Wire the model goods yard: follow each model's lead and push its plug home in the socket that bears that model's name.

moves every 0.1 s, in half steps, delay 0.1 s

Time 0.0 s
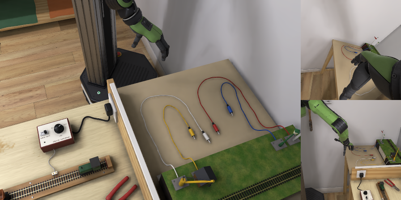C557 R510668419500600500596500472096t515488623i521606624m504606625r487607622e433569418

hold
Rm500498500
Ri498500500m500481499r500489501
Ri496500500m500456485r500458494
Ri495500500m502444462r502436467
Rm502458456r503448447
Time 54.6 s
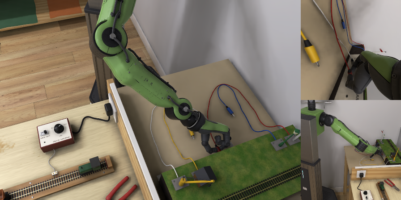C557 R571698335534568435592492539004t519533607i518557608m507545563r490544556e479626383

R500498504500500502500t500493500i499510500m500499503r500499502
R505486516500496504500t499496499i499508499m500498506r500499505
R513476531503494508500m500498507r500499505
R520474552505494508500i500501500m499499507r500499505
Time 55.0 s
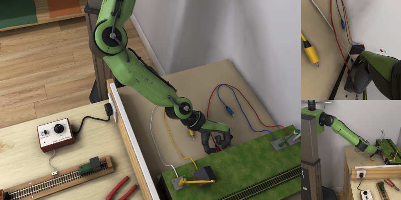C557 R572696337533569435591494541013t518527607i517567608m507544567r490542559e479622381

R528478570504496506500m499500505r500499505
R531482578502496502500r500498504
R529486578502496498500r500499503
R526488566504496496500m500500501
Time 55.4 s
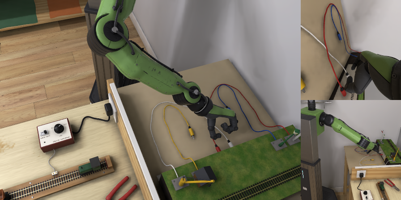C557 R577692351533571438590495543013t518527606i517567608m506543573r490541565e479620380

R520488552
R512492529502498498500
Rt499500500
hold
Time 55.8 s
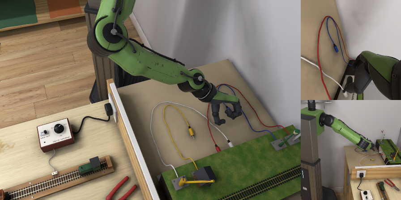C557 R581691360536571439589493544013t518527606i517567608m506543574r490541566e479621380

hold
hold
hold
R498500500
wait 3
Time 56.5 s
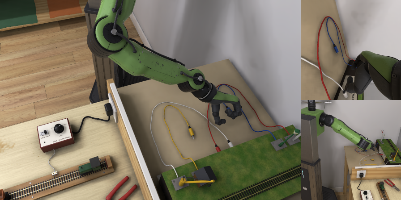C557 R581691359536571440589493545013t517527606i517567608m506543574r490541566e479621380

B500500495
B500500481
B500500462
R498500498 B500500447
R496500498 B500500444
